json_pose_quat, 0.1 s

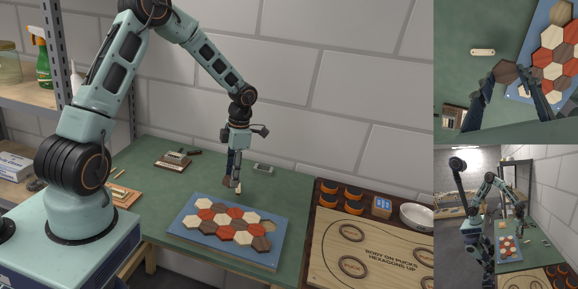R 459 -215 90, 0 1 -100, -84 -54 0, 51. Base. Camera -383 -426 657, 84 27 -47, 35 -93 8
{"arm": {"position": [0.459, -0.215, 0.090], "rotation": [0.003, -0.877, 0.480, 0.003], "gripper": 0.051}, "base": [0.000, 0.000, 0.000]}

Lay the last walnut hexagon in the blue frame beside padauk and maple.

{"arm": {"position": [0.433, -0.262, 0.084], "rotation": [0.000, -0.873, 0.488, 0.005], "gripper": 0.043}}
